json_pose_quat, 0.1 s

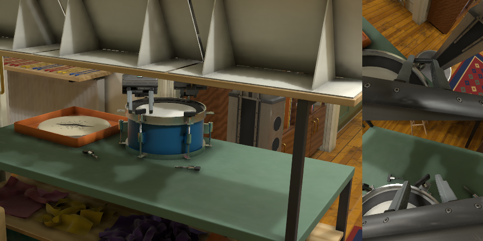R 610 27 980, 53 55 -65, 72 -69 0, 52. L 330 -10 977, -56 -51 -65, -68 73 1, 35. Base. Camera 1732 1101 1386, -75 -61 -27, -64 77 3
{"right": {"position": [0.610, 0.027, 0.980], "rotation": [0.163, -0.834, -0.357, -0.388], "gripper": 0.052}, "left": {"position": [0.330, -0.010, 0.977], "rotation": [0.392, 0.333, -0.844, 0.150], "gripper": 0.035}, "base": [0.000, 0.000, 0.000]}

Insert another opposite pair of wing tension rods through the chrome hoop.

{"right": {"position": [0.611, 0.025, 0.980], "rotation": [0.179, -0.817, -0.398, -0.377]}, "left": {"position": [0.330, -0.010, 0.978], "rotation": [0.394, 0.331, -0.844, 0.153], "gripper": 0.000}}
